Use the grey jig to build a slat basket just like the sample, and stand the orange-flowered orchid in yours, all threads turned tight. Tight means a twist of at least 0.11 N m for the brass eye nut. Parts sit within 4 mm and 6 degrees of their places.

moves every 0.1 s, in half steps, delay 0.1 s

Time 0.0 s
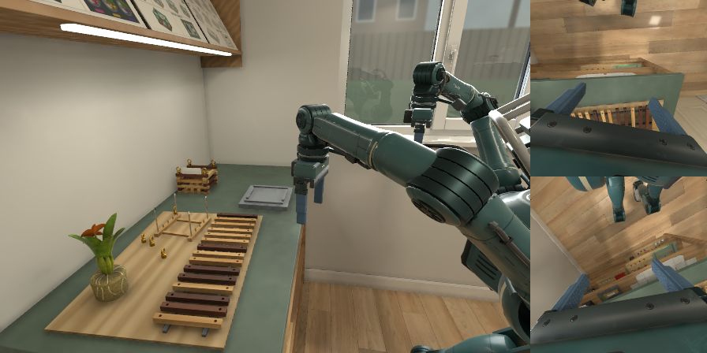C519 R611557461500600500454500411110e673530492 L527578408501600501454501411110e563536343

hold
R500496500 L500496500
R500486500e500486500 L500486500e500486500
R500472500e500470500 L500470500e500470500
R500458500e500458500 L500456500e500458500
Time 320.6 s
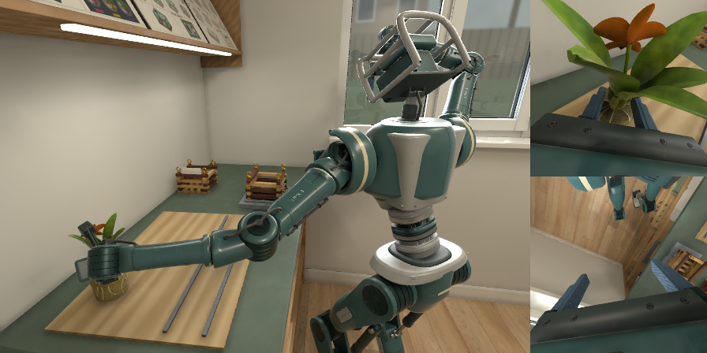C519 R613525542500600500411500455110e681498531 L397613409452553570583500556045e497580386

L500500500500500500497
L500500500500500500497
L500500500
L500500500500500500497
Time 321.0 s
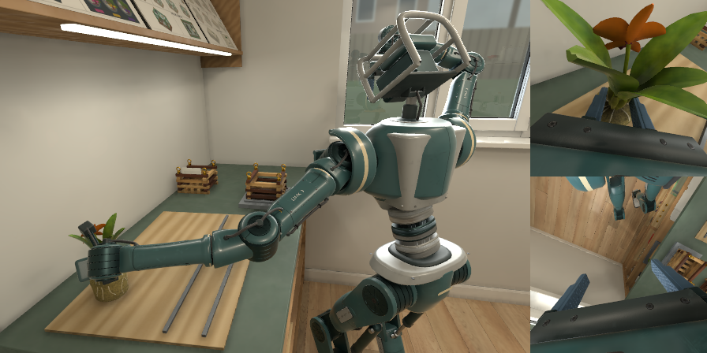C519 R613525542500600500411500455110e681498531 L397613409452553570583500556039e497580386

hold
L500500500500500500497
hold
L500500500500500500497
L500500500500500500497
L500500500500500500497
L500498500500500500497
L500488500500500500497
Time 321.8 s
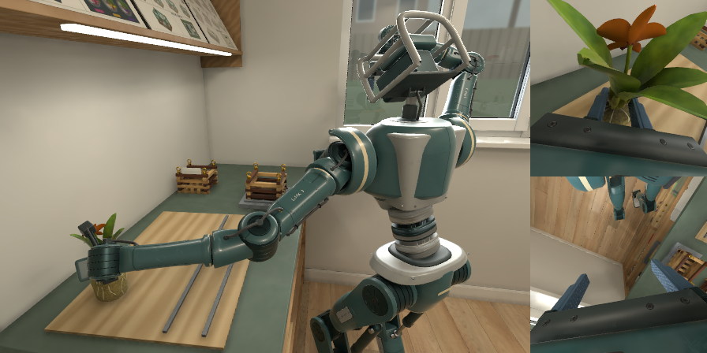C519 R613525542500600500411500455110e681498531 L397613409452553570583500556035e497580386

L500472500500500500497
L500452500500502500497
L500440500500500500497
L500446500500500500497
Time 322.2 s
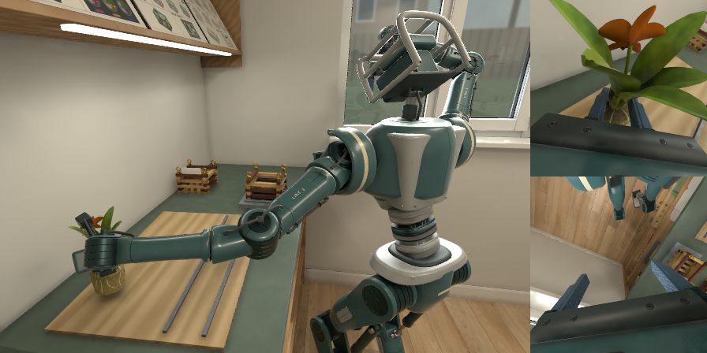C519 R612525542500600500411500455110e681498531 L397604409453554570583500556034e497577384

L502462500500500500497
L500480500502500500497
L500492500502500502497
L500498500500500502497
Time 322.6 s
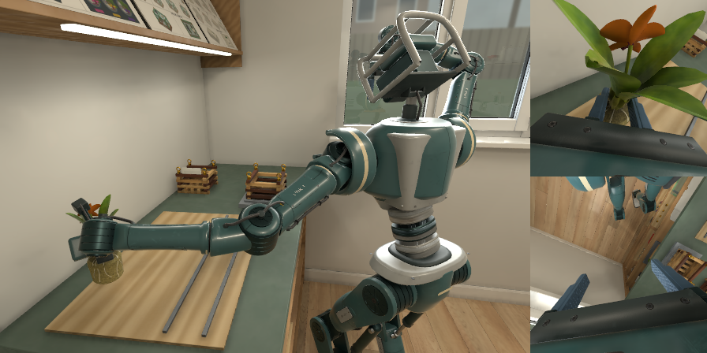C519 R612525542500600500411500455110e681498531 L397599409453553570583500556033e497575384

L500500500500500500497
L500500500500500500497
L500500500500500500497 B500500499
L500500500500500500497 B500501491
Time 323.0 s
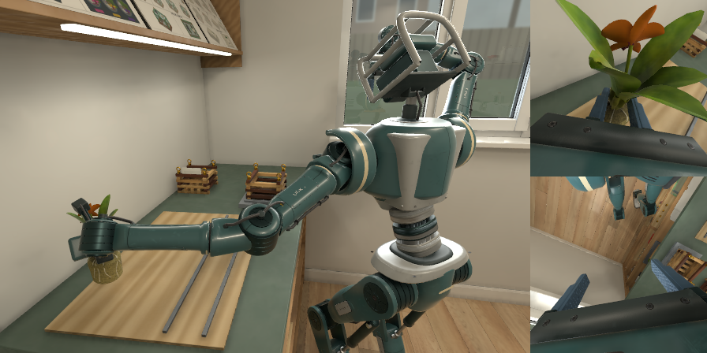C519 R613525542500600500411500455110e681498531 L397599409453553570583500556032e497575384

L500500500500500500497 B501501475
L500498502500500500497 B502502457
L500498504500500500497 B503503444
L502498502500500500497 B503504435
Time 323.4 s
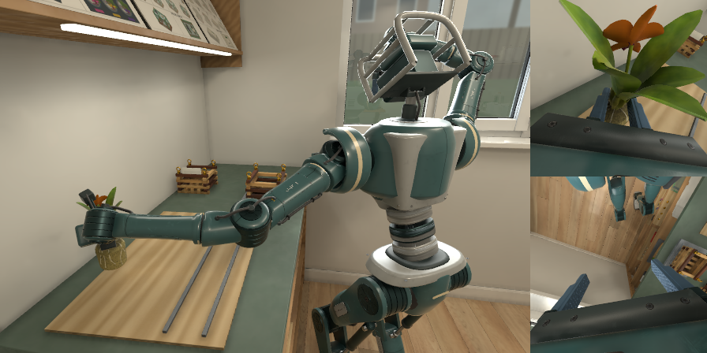C519 R621525541500600500406500465110e688498523 L392599432461553575588500547031e489575396

L500500498500500500497 B503504431
L500498498500500500497 B502504433
L500498500500500500497 B502503441
L502500500500500500497 B502503453
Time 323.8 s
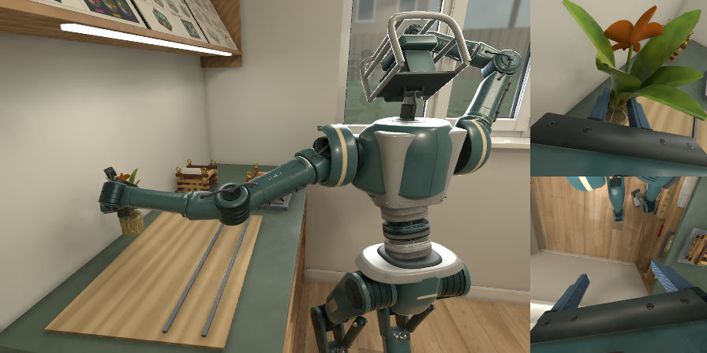C519 R636525537500600500401500484110e698498506 L390599474476553581596500529030e478574420

L500500498500500500497 B502502469
L500500498500500500497 B501501486
L500498498500500500497
L500498498502500500497
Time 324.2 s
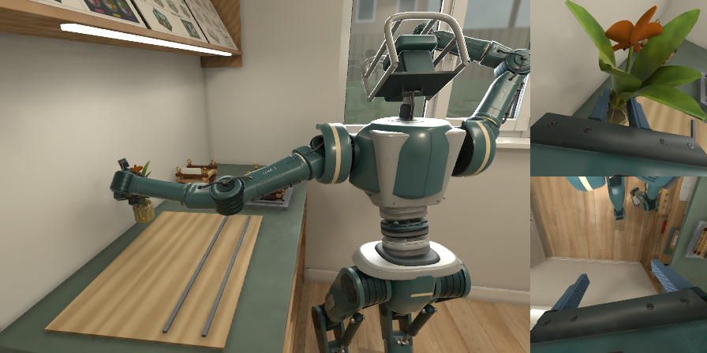C519 R640525535500600500401500490110e700498501 L391599486480554582597500523029e476574428

L500498500502500500497
L500500502500500500497
L500498500500500500497
L502498500500500502497
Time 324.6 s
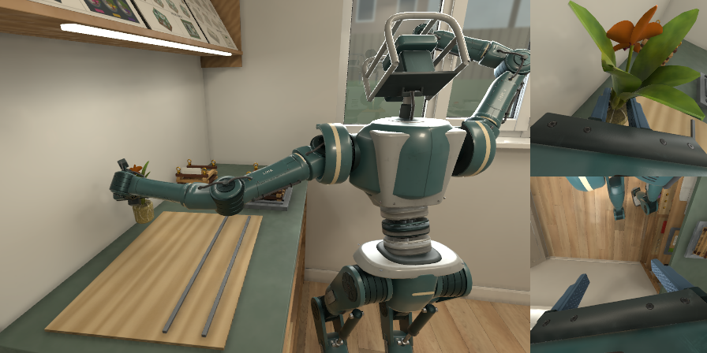C519 R640525535500600500401500489110e700498501 L391599486480553582597500523028e476574427

L500498500500500502497
L500500500500500500497
L500500498500500498497
L502500500500500500497
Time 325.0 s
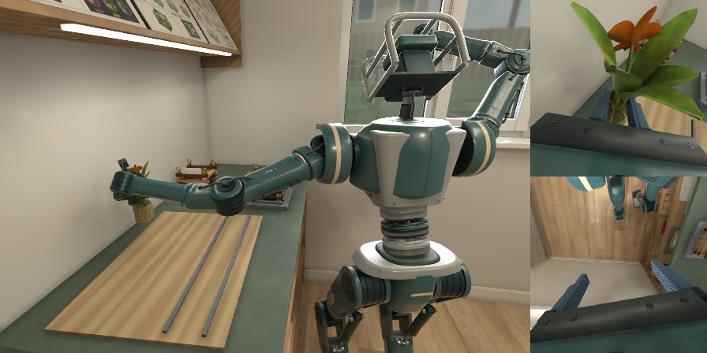C519 R640525535500600500401500489110e700498501 L391599486480553582597500523028e476575427

L506496504500500502497
L518492512500502500497
L536484524500504500497
L558476538500506500497
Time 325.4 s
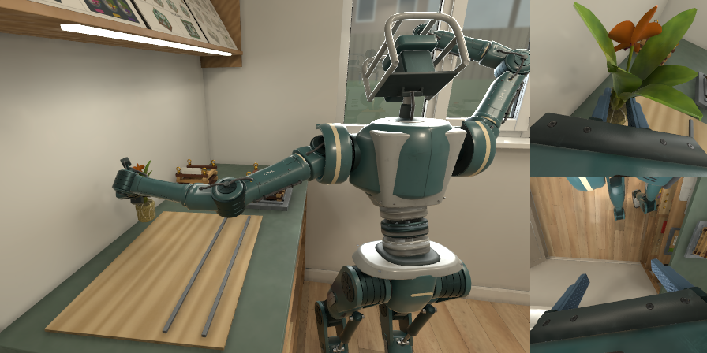C519 R640525535500600500401500489110e700498501 L395598489481553582598500522027e478575424

L574470547500508500497
L584466555500510500497e528508464
L590464559502510500497e522506470
L592462559502510500497e518502476
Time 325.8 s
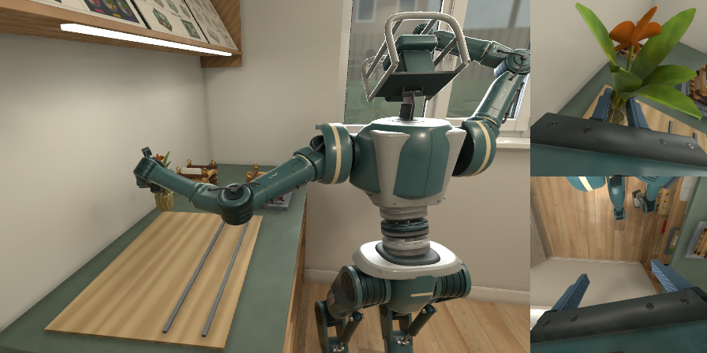C519 R640525535500600500401500489110e700498501 L412591500486553584599500516027e483577416

L592464559500510500497e512494482
L592464559500510500497e508490486
L592464559500512500497e502488492
L590464559502512500497e498488498
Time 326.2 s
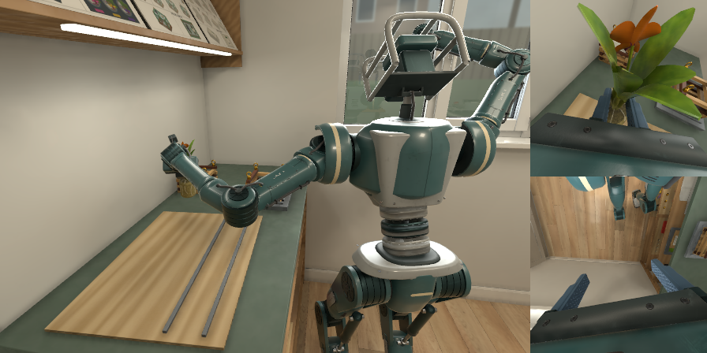C519 R640525535500600500401500489110e700498501 L431584512492553584600500509026e485575413

L590464559502510500497e492486506
L590464559500510500497e488484510
L592464559500510500497e484482514
L592468559500510500497e480480522
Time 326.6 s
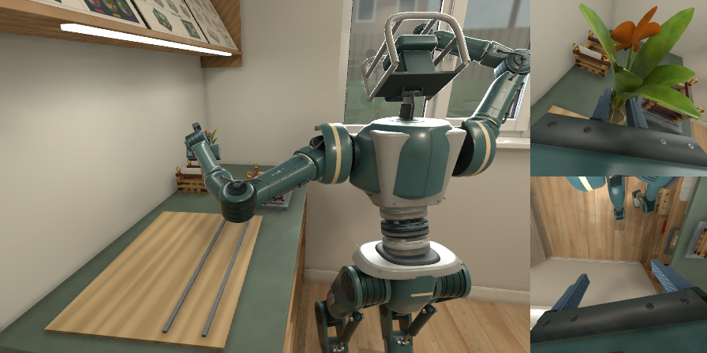C519 R640525535500600500401500489110e700498501 L450577525498553585600500502026e483571415

L592474559500510500497e478478524
L594480561502512500497e476478530
L594488561502512500497e474480536
L594494561500510500497e470480546
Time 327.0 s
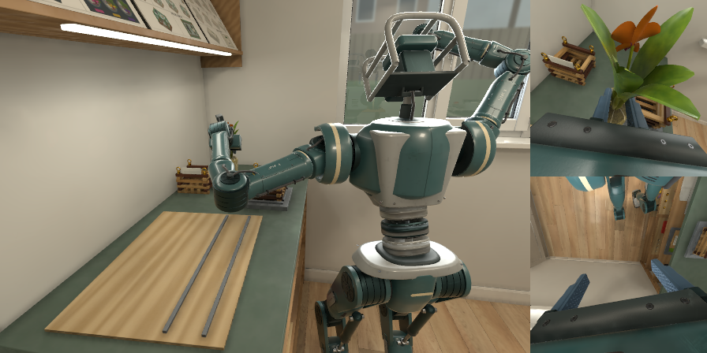C519 R640525535500600500401500489110e700498501 L470573538505553585600500494025e478567421

L594498561500510500497
L596498563500510500497
L592498559502510500497
L584500553502510500497
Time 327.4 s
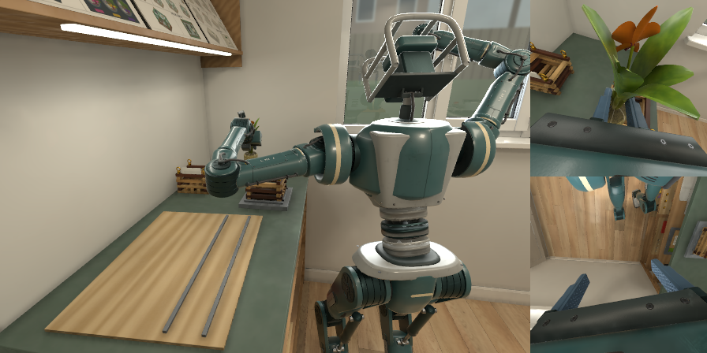C519 R640525535500600500401500489110e700498501 L490573552511553584599501487025e471561433

L568500544500508500497
L550498532500506500497
L528498518500502500497
L512498508500500500497
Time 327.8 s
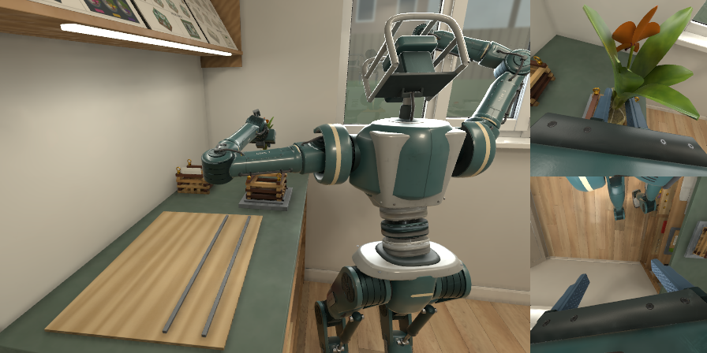C519 R640525535500600500401500489110e700498501 L501573559514553583598501483025e468559444

L502500502500500500497
L500500498500500500497
L498500498500500498497
L500498500502500500497
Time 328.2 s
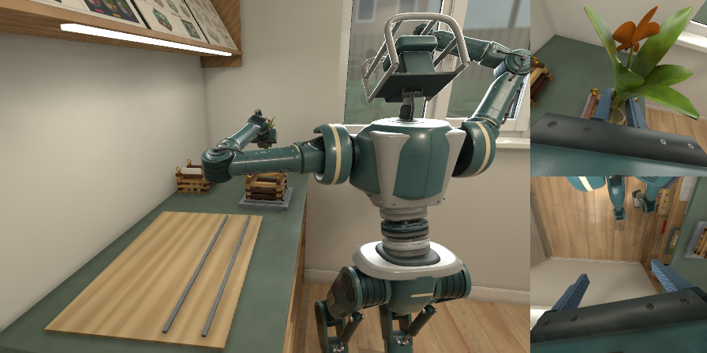C519 R640525535500600500401500489110e700498501 L502573559515553583598500483024e468558444

L500500500502500500497
L500500500500500500497
L500508500500502500497
L500522500500504500497
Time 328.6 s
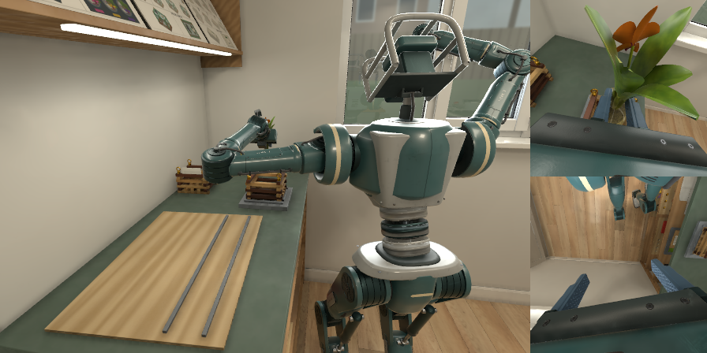C519 R640525535500600500401500489110e700498501 L502573559515553584598500482024e468559444

L500548500500504500497
L500572502500504500497
L502590502500502500497
L500594502500500498497
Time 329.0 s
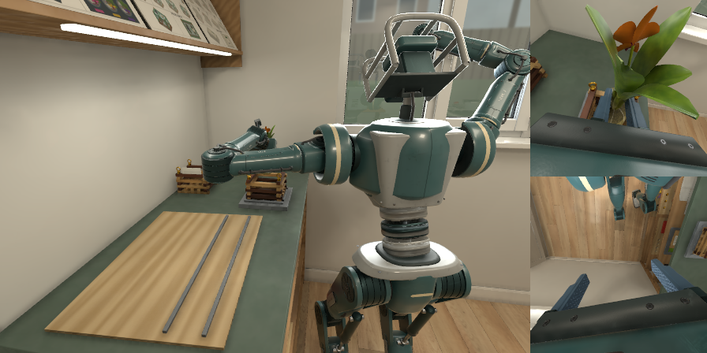C519 R640525535500600500401500489110e700498501 L502587559517553583598500480024e468558442

L502582500500500500497
L500560498500500500497
L500534498500500500497
L500514500500500500497
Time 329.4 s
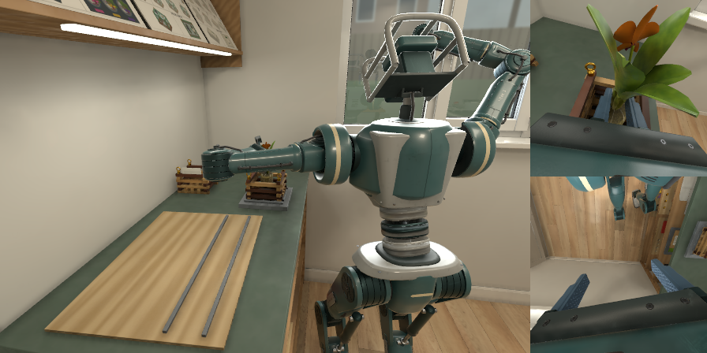C519 R640525535500600500401500489110e700498501 L502601559517553583598500480024e468558444

L500502500500500500497
L500498500498500500497
L500498500500500500497
L500498500500500500497
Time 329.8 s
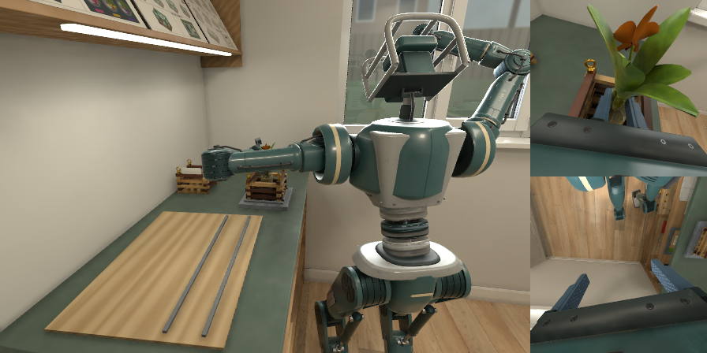C519 R640525535500600500401500489110e700498501 L502601559517553583598500480024e468558444

L500500500500500500497
L500502500500500500497
L500506500500500500497
L500510498500500500497
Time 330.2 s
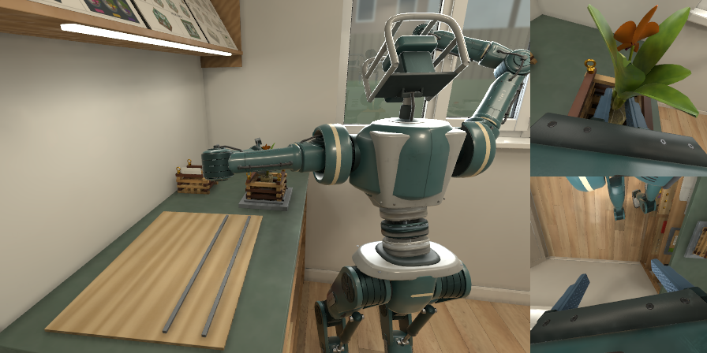C519 R640525535500600500401500489110e700498501 L502602559517553583598500480023e468558444

L500510498500500500497
L500508500500500500497
L500506500500500500497
L500506500500500500497
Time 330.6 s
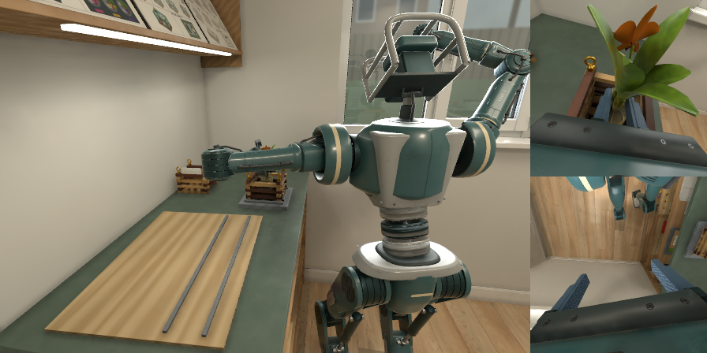C519 R640525535500600500401500489110e700498501 L502603559517553583598500480023e468558444

L500506500500500500497
L502506500498500500497
hold
hold
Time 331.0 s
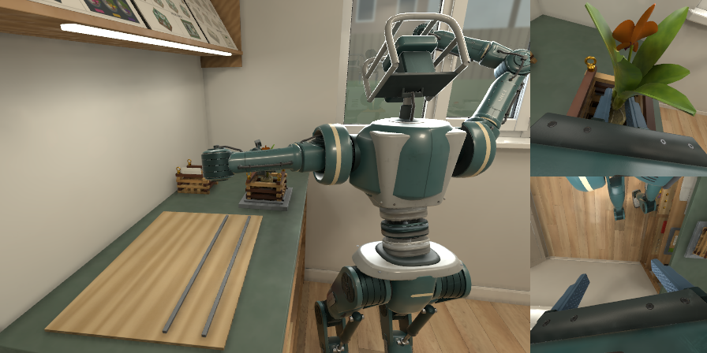C519 R640525535500600500401500489110e700498501 L502603559517552583598500480023e468558444

L502506502498500500531
hold
hold
hold
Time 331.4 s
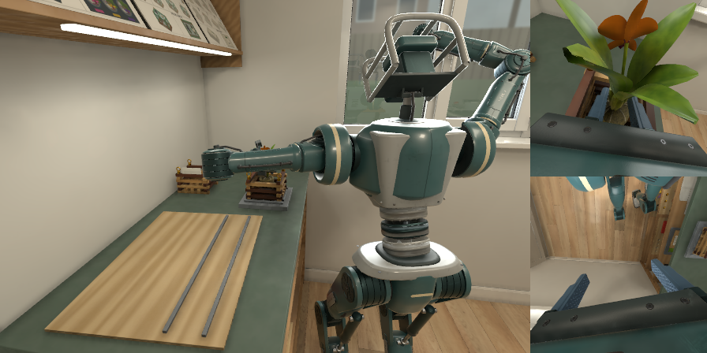C519 R640525535500600500401500489110e700498501 L502604559517553583598500480043e468558445

hold
hold
L498500498
L498492488e506506480
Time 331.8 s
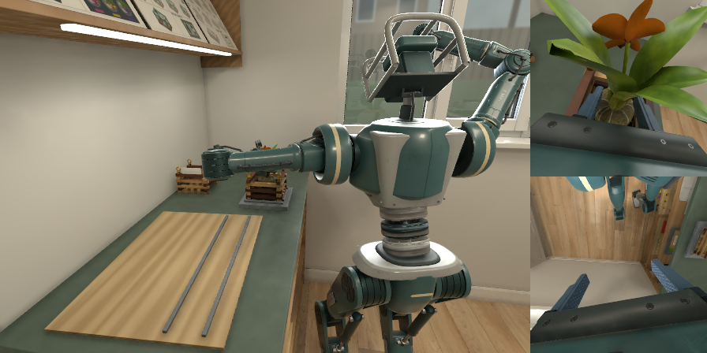C519 R640525535500600500401500489110e700498501 L502604559517553583598500480054e468558444

L496482472e510508462
L490470452
L486460436
L483450422
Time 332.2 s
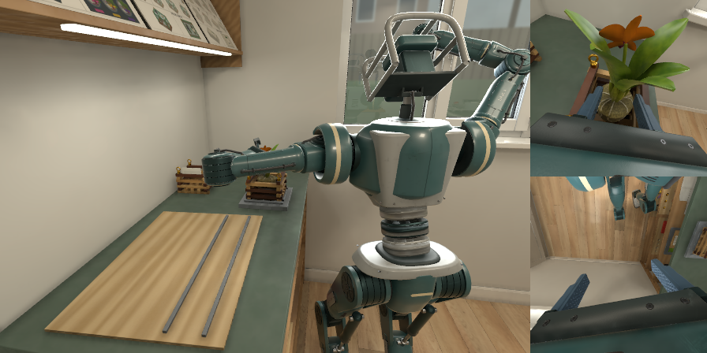C519 R640525535500600500401500489110e700498501 L500598550517553583598500480054e471559432

L483444416e551500398
L483448420
L486452430500502500526
L490466446
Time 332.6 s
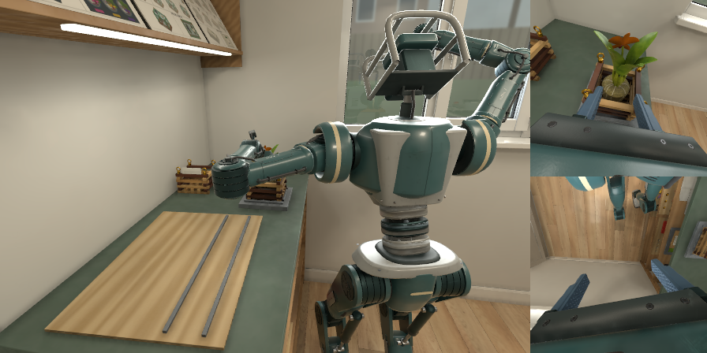C519 R640525535500600500401500489110e701497501 L496587533517553583598500480054e482559413

L494476464
L496488482
hold
hold
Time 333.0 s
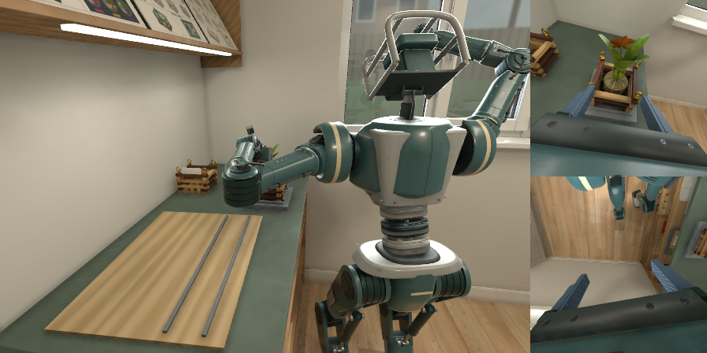C519 R640525535500600500401500489110e701497501 L495583528517553583598500480080e487560408

hold
hold
hold
hold
